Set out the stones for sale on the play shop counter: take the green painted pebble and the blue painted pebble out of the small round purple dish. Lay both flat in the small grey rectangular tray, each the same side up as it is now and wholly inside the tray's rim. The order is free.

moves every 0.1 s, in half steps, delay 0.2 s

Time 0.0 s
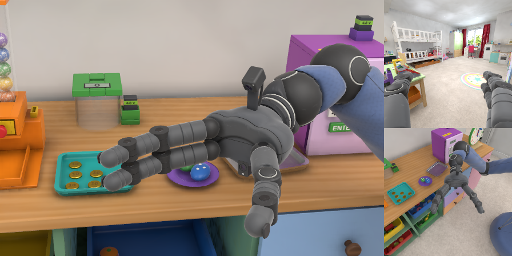C525 R502565354442507419419508558152t500408677i515590678m485590678e640623417

R502496498
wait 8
R498496502502498500500t500501500i500499500m500499500
R478494516512492501500t500509500i500491500m500491500
R458494531522486500500t500512500i500488500m500488500
R455500543528482499500t500511499i500489499m500489499
R462508550530480499500t500508499i500490499m500490499
R470512553532480500500t500506500i500489500m500489500
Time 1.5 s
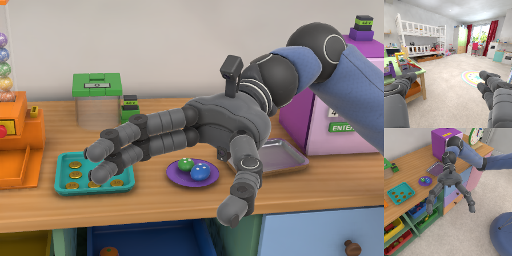C525 R494566360450517415414500551135t500420677i515578678m485578678e631607429

R476514554532480500500t500506500i500488500m500488500
R480514552530480499500t500506500i500488500m500488500
R482514552530480499500t500507500i500488500m500488500
R484516549530482499500t500508500i500488500m500488500
R487514547528484499500t500509500i500488500m500488500e468366531
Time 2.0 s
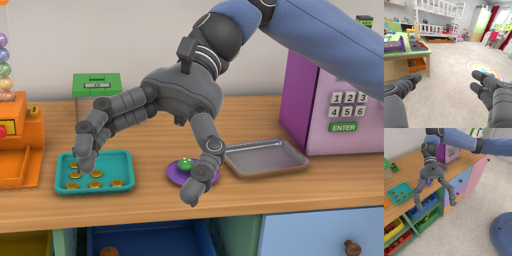C525 R487572375467541415406488531107t500430677i515560678m485560678e621571446

R491512541524486499500t500509500i500488497m500488497e473378521
R496510536520488498500t500509500i500488491m500488491e484386514
R499508530518490500500t500510500i500487484m500487484
R499506528518490500500t500510500i500488486m500488486
R501506530518490500500t500511494i500490491m500490491
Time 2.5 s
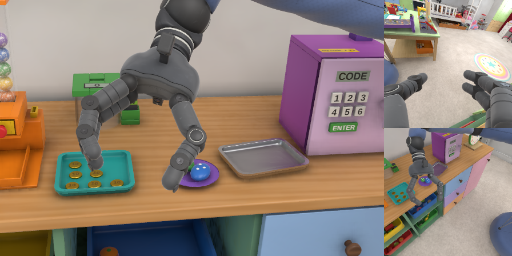C525 R484576386478557421403483515072t500445677i515539669m485539669e615539452

R502506534520490500500t500512489i500497497m500497497e485362492
R504508537520488500500t500512484i500497499m500497499e478380485
R505510541522486500500t500512488e470388479
R510508551526484501500t500508496i500499500m500499500
R515508560530482501500t500502504i500495499m500495499
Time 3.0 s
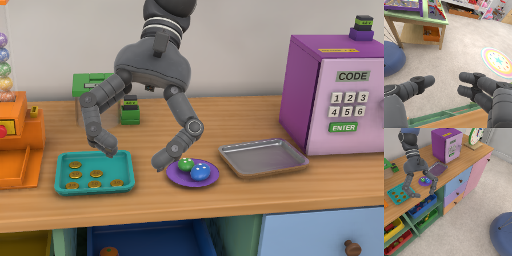C525 R485580396486570430402481500043t500464661i515530660m485530660e611503450

R521508565532482502500t500496502i500499500m500499500
R524506569534480502500t500500497
R528506570534480502500
R528506570534480502500t500503497i500501500m500501500
R531506568534480502500t500503499
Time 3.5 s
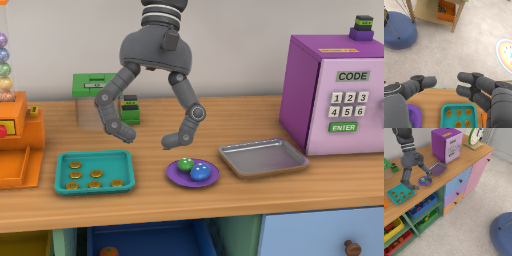C525 R489583415495587451404482478039t500467660i515528660m485528660e605480442

R530510570534480502500
R532514570534480500500t500501500
R532524570534480500500
R530538572534480502500
R529548568530482501500e483488488
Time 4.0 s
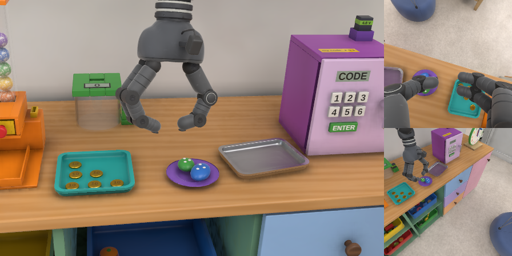C525 R497588435500597478411490456037t500469659i515529660m485529660e603467435

R524554557526484501500e479498492
R517552542522488500500e482512500
R513546528516492500500
R508530515510494501500
R506512505
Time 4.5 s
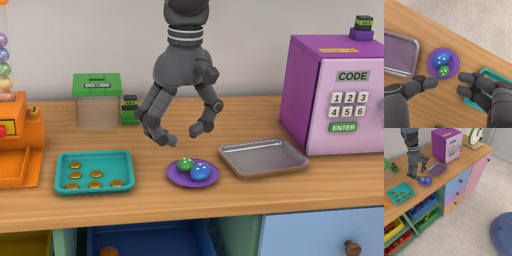C525 R502602450501600498418499443037t500469659i515529660m485529660e601466434

hold
hold
hold
hold
hold
hold
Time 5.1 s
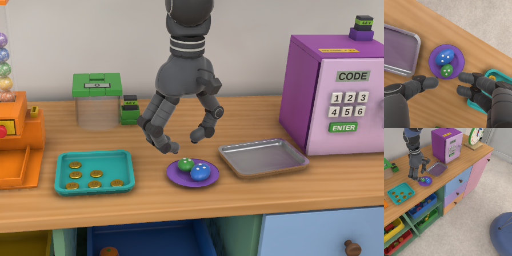C525 R502604451500600500418500442037t500469659i515529660m485529660e601467434

R502494496
hold
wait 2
R513508493
R519520490
R515532492
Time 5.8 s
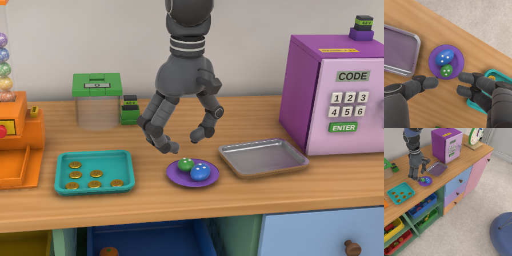C525 R503605451500600500418500442037t500469659i515529660m485529660e601467435

R506536497
R504534498
R502524498t500504500i500496500m500496500
R502512498t500512500i500488500m500488500
R502504498
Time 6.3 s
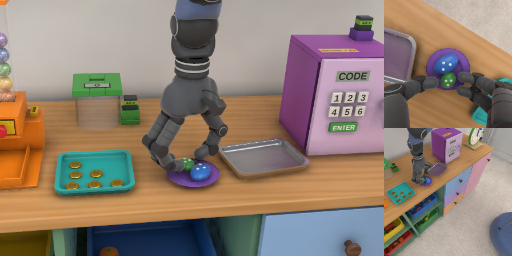C525 R505614450500600500418500442035t500470659i515528660m485528660e601472437

Rt500509499i500495500m500495500
Rt500495499i500501499
Rt500497498i500498499m500499499
Rt500498499i500497499m500497499
Rt500501499
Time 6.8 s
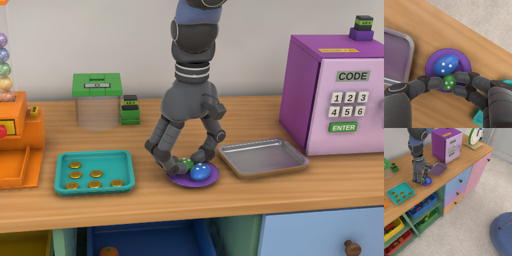C525 R505615450500600500418500442022t500476658i515521660m485519659e601473437

Rt500503500i500497500m500497500
Rm500498500
Ri500497500
Rt500503499i500497499m500498499
hold
R502496498
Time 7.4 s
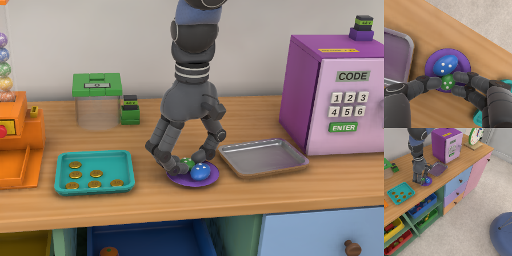C525 R505615450500600500418500442019t500476658i515519660m485518660e601473437

R502488498
R504476498
R510458501500504500500
R522448504500512500500e520480498
R537454508500522500500e536484504
R555468514500532500500e549498514
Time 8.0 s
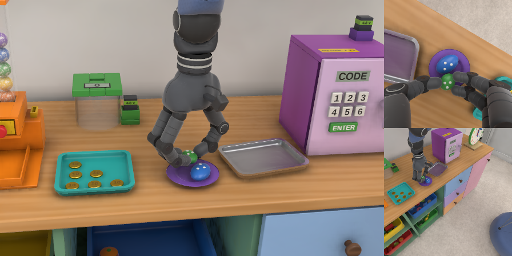C525 R507608451500600500416500446019t500477658i515518660m485518660e605469437

R560482519500536500500e552506518
R558490517500536500500e547508515
R555494514500538498500e541508513
R553494512500538498500e537508512
R551494514500536500500e535504510
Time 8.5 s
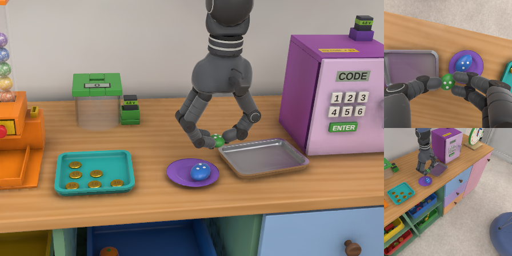C525 R521604455500600500403500475019t500477658i515518660m485518660e620467441

R551496514500536500500
R551496514500536498500
R551496514500538498500
R553498514500536500500
R557498514500536500500
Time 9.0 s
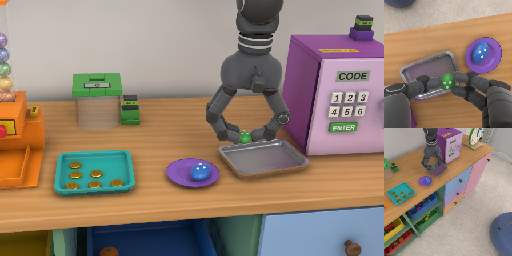C525 R534604460500600500400500510019t500477658i515518660m485518660e632466443

R560498517500536500500
R558504517500534500500
R545516513500524500500
R527522507500514498500
R512514501
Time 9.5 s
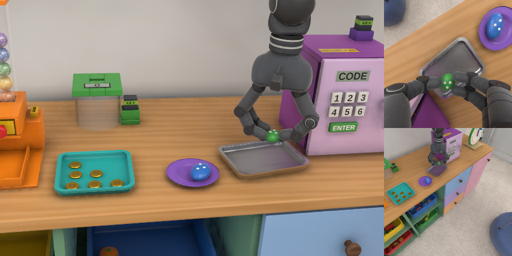C525 R548606464500600500408500539019t500477658i515518660m485518660e643465443

R504502498500502500500
hold
hold
R502496498
hold
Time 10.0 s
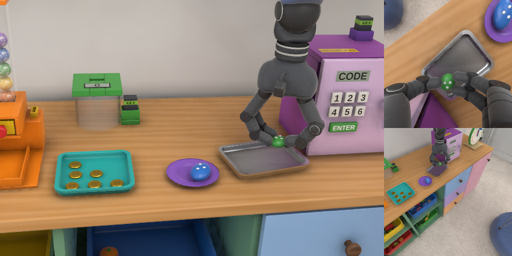C525 R550608465500600500409500542019t500477658i515518660m485518660e644466443

R500502498t500506497i500495498m500495498
R500512498t500510495i500491496m500491496
R502520498t500513493i500489495m500489495
R502522498
R502520500i500488495m500488495
R502514500t500513494
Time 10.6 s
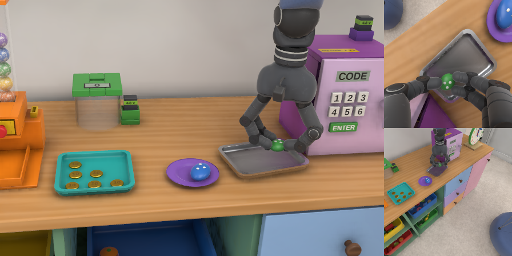C525 R550612465500600500409500542018t500477658i515518660m485517660e642468444

R502506498t500507497i500494497m500494497
Rt500500499i500500499m500500499
R502496498t500499500i500502500m500502500
Rt500497500i500503500m500503500
Rt500496500i500505500m500504500
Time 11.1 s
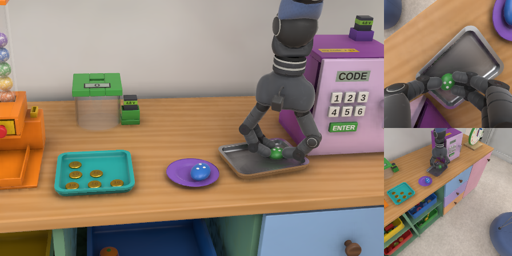C525 R550615465500600500409500542018t500477658i515518661m485517660e642470445

Rt500494500i500508500m500508500
Rt500497500m500507500
Rm500505500
hold
R502484498t500497500i500504499m500505500
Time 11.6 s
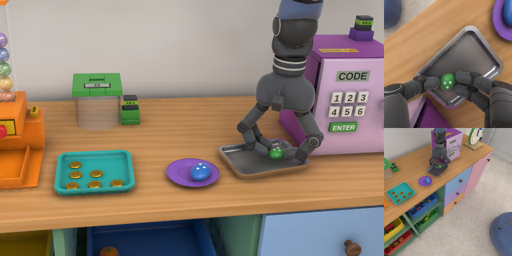C525 R550615465500600500409500542032t500471658i515526661m485526660e642469445

R500462498m500504500
R485448490e495484491
R459448475500498502500e476498497
R432460460500494500500e457516505
R417478454500494500500e438534511
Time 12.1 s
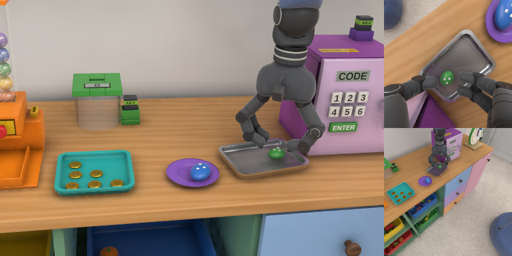C525 R547607463500600500409500542039t500469658i515530660m485530660e641466443

R407492449500494500500
R403496447500494500500
R411498450500494500500
R421502455500494500500
R438508463
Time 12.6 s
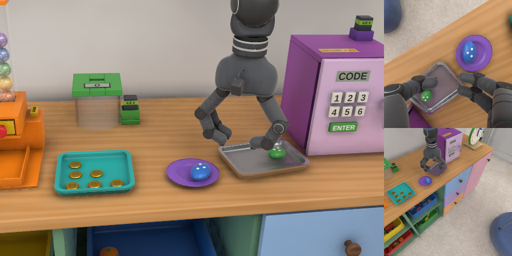C525 R523603450500600500407500536039t500468658i515530660m485530660e624477446

R461518475500498502500
R481516488
R494506495
hold
hold
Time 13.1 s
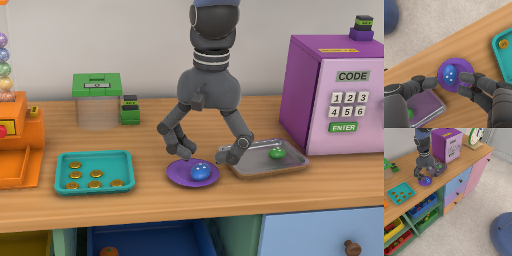C525 R512607444500600500406500534039t500468658i515530660m485530660e615485446

R502496498
R500502498500498500500
R496512498500494500500
R496522498500494500500
R500524500500496500500e484514500
R502518500e488512501
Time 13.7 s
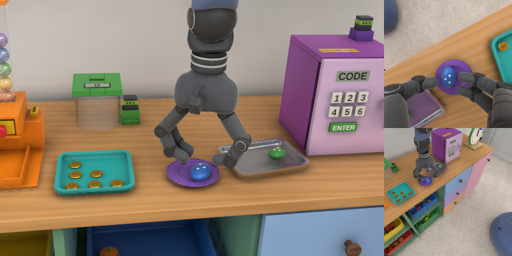C525 R510609443500600500405500532039t500468658i515530660m485530660e614487447

R502512498502498500500e492516503
R502508498t500510500i500492500m500491499
R500504498t500513500i500488500m500488499
R502502498i500489500m500489500
Rt500497500i500503500m500502500
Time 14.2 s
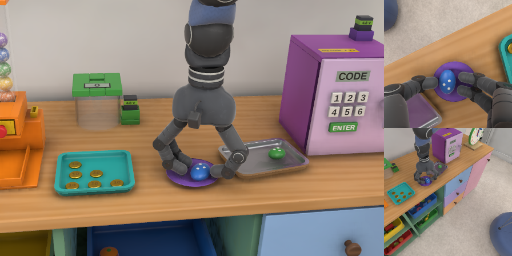C525 R510615443500600500405500530030t500473658i515527660m485526660e612488447

Rt500498498i500503498m500501498
hold
R502498498t500503499i500498499m500498499
R502490498m500498500
R502480498t500502501i500498501m500498501
